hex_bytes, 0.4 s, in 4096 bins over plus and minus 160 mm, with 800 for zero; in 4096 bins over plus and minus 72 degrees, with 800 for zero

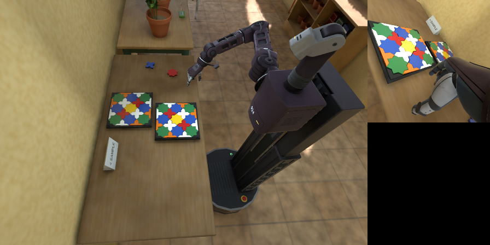R 111 838 808, 1 100 0, -83 0 -55, 48, tips 13 -2 104, 12 80 105, 5 36 62, -8 34 56, -18 33 50. Base. Camera 979, 5 85 53, 100 -6 0

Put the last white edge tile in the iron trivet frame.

7F681B80380080080068C800800800800800800800800800800800800800800800800800800
